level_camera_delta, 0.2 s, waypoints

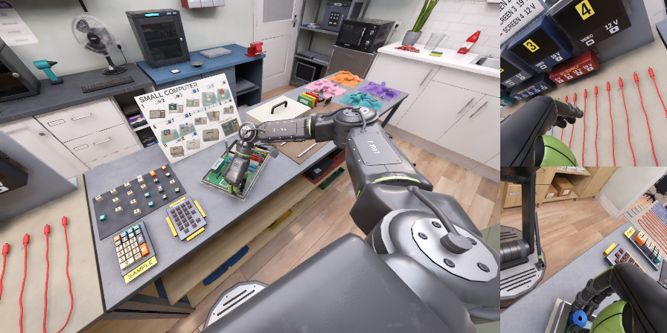R -39 533 360, 2 100 0, -54 1 -84, 12, tips 16 29 124, 24 56 126, 6 57 125, -10 42 56, -22 42 51. L -568 350 -11, 1 100 0, 89 -1 -46, 96, tips 15 12 123, 21 -106 124, 4 -106 125, -13 -107 122, -28 -104 102. Base. Head -28 48. Camera 570, 0 74 67, 100 0 0

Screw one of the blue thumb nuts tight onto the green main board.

R499500503500547501488t501515496i498490496m500491496r500500500l501499501 L500500500500500500500 B500500500
